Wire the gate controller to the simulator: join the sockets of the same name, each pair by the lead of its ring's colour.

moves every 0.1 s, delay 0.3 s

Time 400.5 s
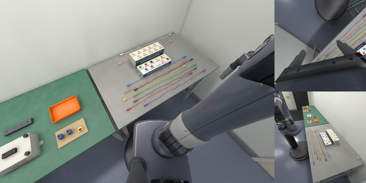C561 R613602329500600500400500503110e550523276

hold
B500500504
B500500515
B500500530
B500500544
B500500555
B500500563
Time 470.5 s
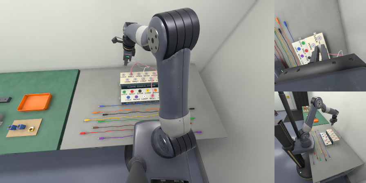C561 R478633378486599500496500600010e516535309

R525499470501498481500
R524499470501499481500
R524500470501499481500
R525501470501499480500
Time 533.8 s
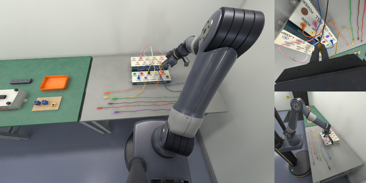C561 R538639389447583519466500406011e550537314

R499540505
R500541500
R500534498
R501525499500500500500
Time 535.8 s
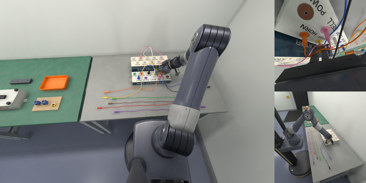C561 R536667396439575525463500407011e556556332

hold
hold
R500507499
R500512499
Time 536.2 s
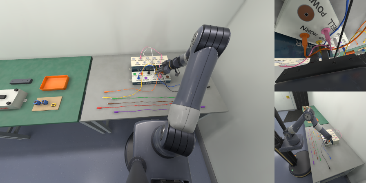C561 R536668396439575525463500407011e556556332

R500514499
R500515499
R500515499
R500511499
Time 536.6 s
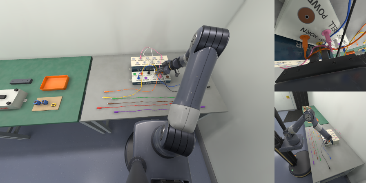C561 R536669396438574525463501407011e557557334

R500508499
R500505499
R500501499
R500499499
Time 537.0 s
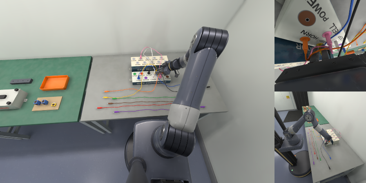C561 R536670396437574525463500407011e557558334

R500498499
hold
hold
R500498499500500500512
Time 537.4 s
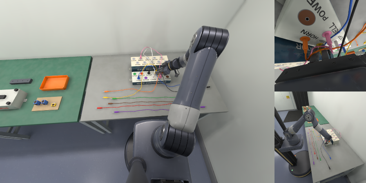C561 R536670396439575525463500407011e557557333

hold
hold
hold
R502493498
R505480497
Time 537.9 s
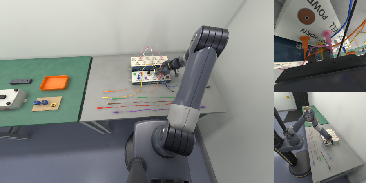C561 R535670396439575525463500407022e556557333

R506469495500502499500
R503464492499505497500
R497469491497509495500
R490480490496514493500
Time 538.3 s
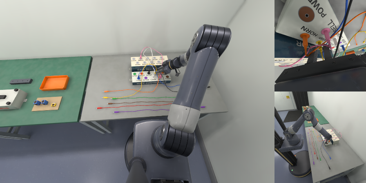C561 R537664395439575525462500407023e556552329

R486488490495516492500
R485491489495516492500
R486492489494516493500
R486492489494516493500
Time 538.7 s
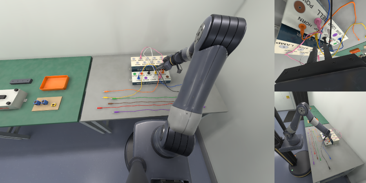C561 R535653391451581531447500415023e548540318

R486493489493517493500
R486494488493517494500
R485495488493517495500
R485496487493517496500
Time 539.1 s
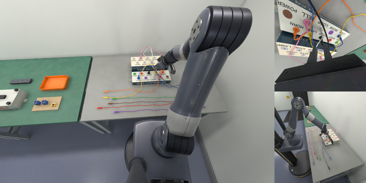C561 R529650387466588533430500428023e541535312

R485497487492518496500
R485498487492517496500
R484499487492517497500
R484500487492518498500
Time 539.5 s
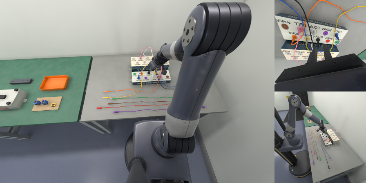C561 R522648382484594529413500451023e533531305

R484500487492518498500
R484500486492518499500
R483500486493518500500
R483500486493517500500
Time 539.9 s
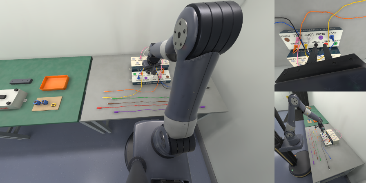C561 R514647376495598520403500475023e527531304

R483500486493517500500
R482500486493518501500
R481500486494518502500
R481500486494518502500
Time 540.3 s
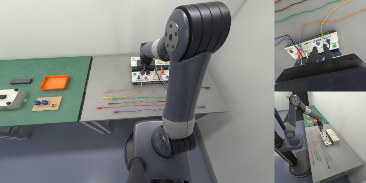C561 R508647371500599511400500498023e524531304

R481499486495519502500
R481499486495519502500
R480499486496518502500
R481500487496518502500
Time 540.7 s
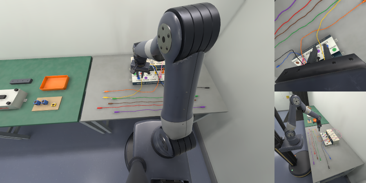C561 R498647364500600500404500529023e520532304

R480500486497519503500
R480500487497518503500
R480502487497518503500
R480504487497518503500
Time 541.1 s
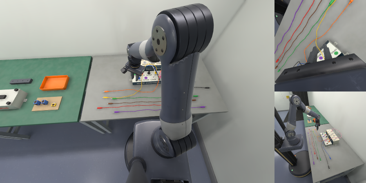C561 R490647359497600495417500555023e517532303

R480506487498519503500
R480508487499519502500
R480511487499519502500
R480514487499519503500
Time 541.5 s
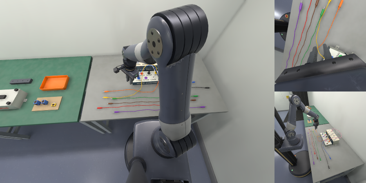C561 R480649353491599492435500576023e514532302

R481518488499518502500
R480521488499519502500
R480522488500519502503
R481523487500518502500
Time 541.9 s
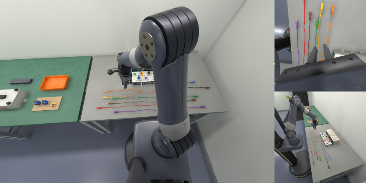C561 R471655347486599494460500592023e509534303

R484523490500515501500
R489525494500510501500
R495522497500505501500
R499515498
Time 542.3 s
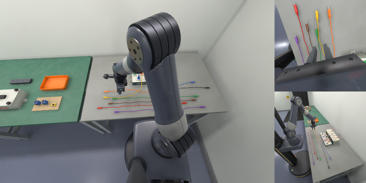C561 R462665342483599498487500599026e502538305

R500508499
R500504499
R501502500
R501500500
